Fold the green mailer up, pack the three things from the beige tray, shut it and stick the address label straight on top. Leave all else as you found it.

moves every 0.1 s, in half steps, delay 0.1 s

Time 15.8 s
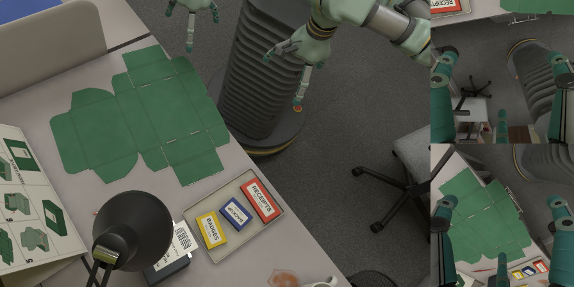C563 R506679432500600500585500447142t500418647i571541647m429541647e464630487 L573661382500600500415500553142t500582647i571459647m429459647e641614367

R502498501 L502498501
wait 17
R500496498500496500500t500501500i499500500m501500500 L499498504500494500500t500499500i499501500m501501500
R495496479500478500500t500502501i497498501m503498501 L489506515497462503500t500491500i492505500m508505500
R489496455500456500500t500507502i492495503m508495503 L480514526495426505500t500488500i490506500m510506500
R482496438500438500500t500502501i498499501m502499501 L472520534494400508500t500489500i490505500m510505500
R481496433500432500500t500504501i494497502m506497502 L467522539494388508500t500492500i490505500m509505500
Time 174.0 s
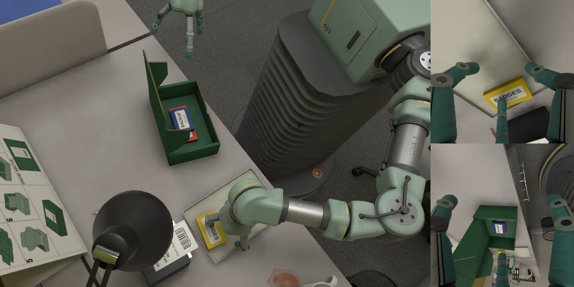C563 R500685426493595471597500477142t500418646i571541647m429541647e517637512 L540718297500600500542500409082t500549647i542476647m457475647e610650291

L453472493m500501500
hold
hold
hold
hold
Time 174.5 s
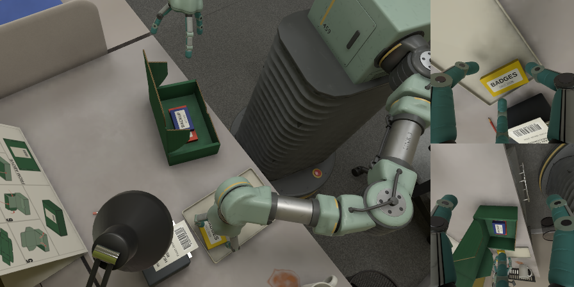C563 R500685426493595471597500477142t500418646i571541647m429541647e517637512 L533714296500600500542500409083t500549647i543476647m457475647e604647293

L511514493t500498500i497501500m502501500
L517530487t500493499i492504499m508504499
L519538487t500498500i497501500m503501499
L513530493i501500500
L506520499i503499500m498499500
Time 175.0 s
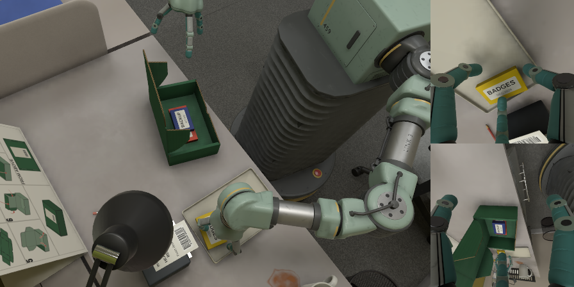C563 R500685426493595471597500477142t500418646i571541647m429541647e517637512 L535719294500600500542500409073t500545646i538478646m461477646e605649293

L502512501
L508510506
L515508509m498499501
L522508513m498498502
L527508518m499498502
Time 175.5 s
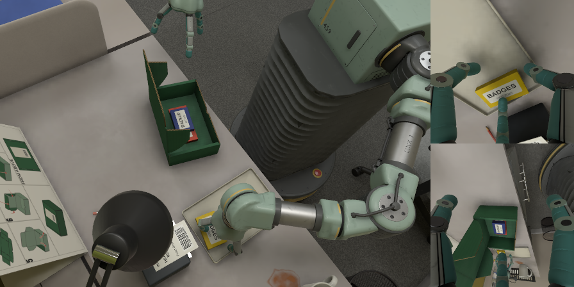C563 R500685426493595471597500477142t500418646i571541647m429541647e517637512 L536720295498600500542500409078t500547647i541477646m458478646e607651292

L526508520
L523508517t500503500i502498500m501496501
L518498512m503496501
L508486506
L481480499m506496500
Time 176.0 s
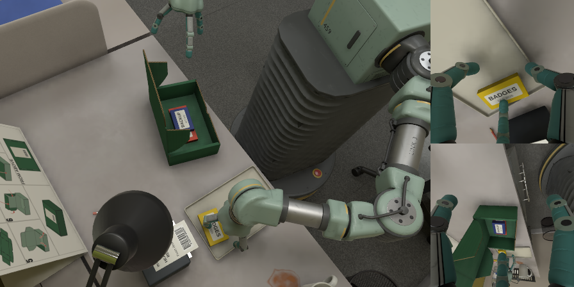C563 R500685426493595471597500477142t500418646i571541647m429541647e517637512 L540720297498600500542500409084t500549647i542476646m453475647e611651291

L456476491m504499500
L456480491m501501499
Lm499502500
hold
Lm499501500
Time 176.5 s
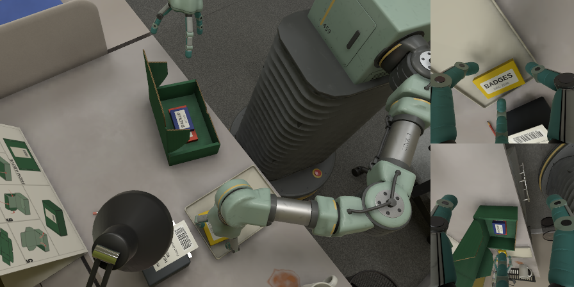C563 R500685426493595471597500477142t500418646i571541647m429541647e517637512 L533717296500600500542500409083t500549647i543475646m457474647e604649293

L502496501
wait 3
L500498502
hold
L500498502
hold
hold
L494504500500502500500t500498499i497502500m503502499
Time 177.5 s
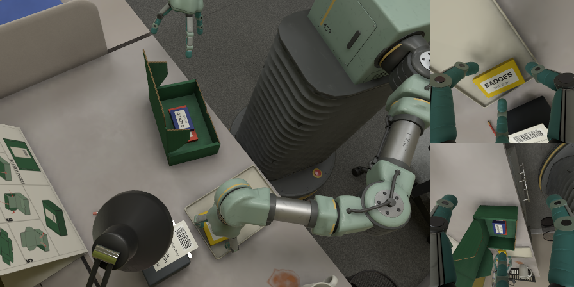C563 R500685426493595471597500477142t500418646i571541647m429541647e517637512 L533717296500600500542500409083t500549647i543475646m457475647e604649294

L489512497t500494499i493504500m507504499
L489520497t500498500i498502500m502501500
L496524499
L501522504t500500501i501499500m499500500
L505516505t500497500i498501500m502501500
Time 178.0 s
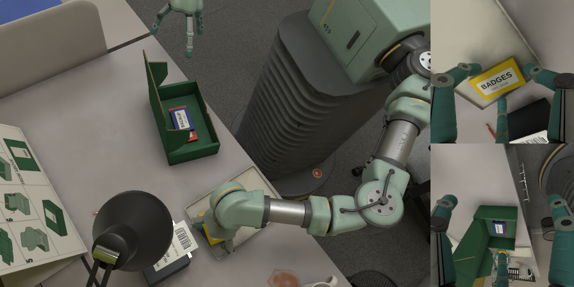C563 R500685426493595471597500477142t500418646i571541647m429541647e517637512 L531721295500600500541500409076t500547646i539478646m460477647e602651295

L505512505t500496500i495503500m505503500
L505510503t500491498i488507498m511507498
Lt500487497i484509496m516510496
Lt500501500i503498500m498499500
Lt500503501i505497501m496497501
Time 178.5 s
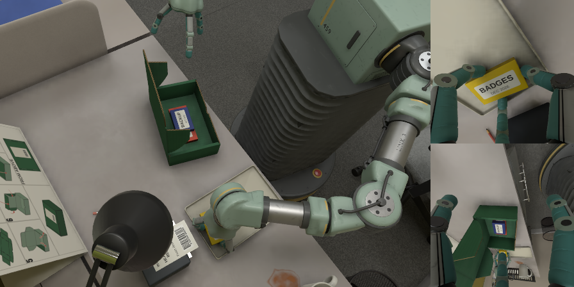C563 R500685426493595471597500477142t500418646i571541647m429541647e517637512 L532723296500600500541500409062t500540646i533481645m466481646e602652295

Lt500497500i495502500m505503500
Lt500490499i487507498m513507498
Lt500485497i481511495m519511495
Lt500487497i483509495m517509495
Lm517509495
hold
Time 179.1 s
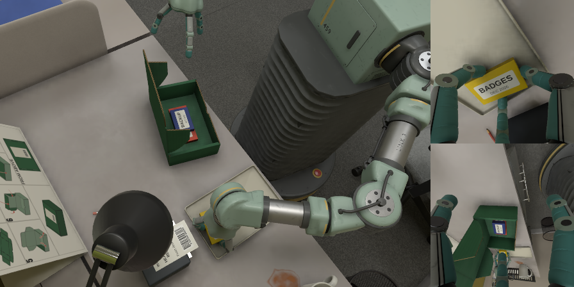C563 R500685426493595471597500477142t500418646i571541647m429541647e517637512 L532723296500600500541500409061t500539646i533481646m466481646e602652295

L502494501
L502488501
L502472501
L502452501
L502448501
L502462501
hold
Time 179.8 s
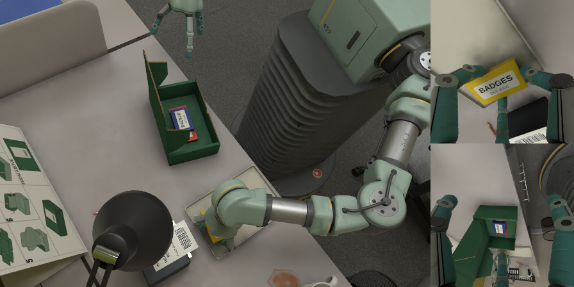C563 R500685426493595471597500477142t500418646i571541647m429541647e517637512 L532717296500600500541500409061t500539646i533481646m466481646e602649294

hold
hold
L502456501
L501418506
L502400531
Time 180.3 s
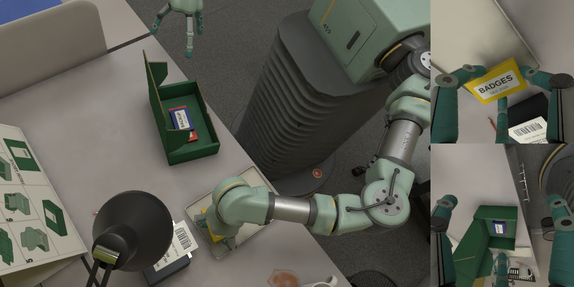C563 R500685426493595471597500477142t500418646i571541647m429541647e517637512 L532713296500600500541500409061t500539646i533481646m466481646e603648294

L502416564500502500500
L500448595
L499474616500504500500
L499490624
L500496628500504500500e457500525
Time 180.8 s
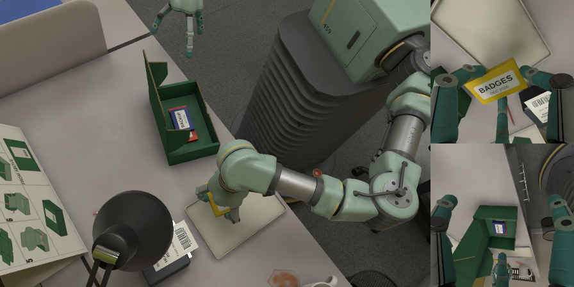C563 R500685426493595471597500477142t500418646i571541647m429541647e517637512 L531700312500600500540500408061t500539646i533481646m466481646e601640295

L500498628e456502528
L500498630502504500500e449500534
L500496628e442508540
L499496626502504500500e439508544
L495498627
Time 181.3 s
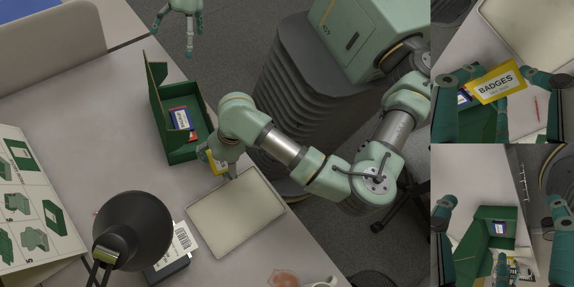C563 R500685426493595471597500477142t500418646i571541647m429541647e517637512 L531700338500600500537500407061t500539646i533481646m466481646e592640300

L487498625500504500500
L468498618
L447498607500504500500
L421498588
L408502569502504501500
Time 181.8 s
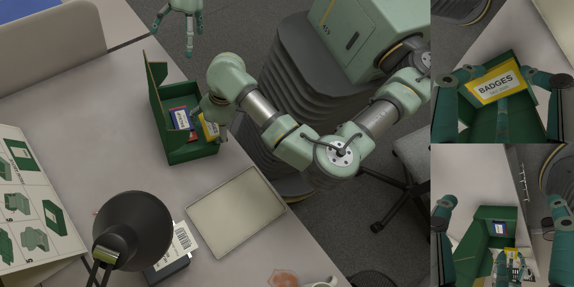C563 R500685426493595471597500477142t500418646i571541647m429541647e517637512 L524700363500600499535499406061t500539646i533481646m466481646e577641313

L419520546
L443544527
L462562514
L469566510
L473560509
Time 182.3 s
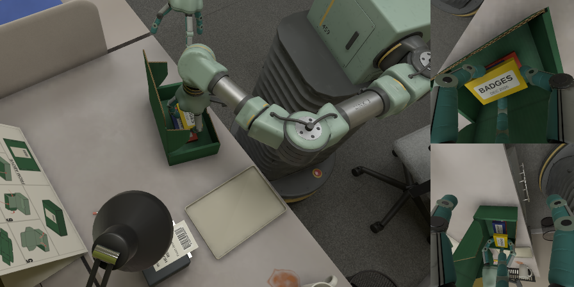C563 R500685426493595471597500477142t500418646i571541647m429541647e517637512 L510707371501600500534500406061t500539646i533481646m466481646e566645328

L479550507t500491498i487507497m513506497
L488532503498502500500t500497499i496502499m505502499
L496514501t500501500i501500500m499500500
Lt500502500i502499500m498499500
Lt500503500i502498500m497499500
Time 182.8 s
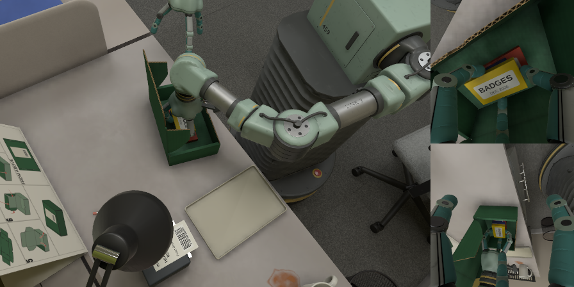C563 R500685426493595471597500477142t500418646i571541647m429541647e517637512 L506716372500600500533500406065t500541646i535481646m465480646e564651332

Lt500504500i502498500m497498500
Lt500502500
Lt500501500i502499500
Lt500501500i502499500m499499500
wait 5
L503498497
hold
hold
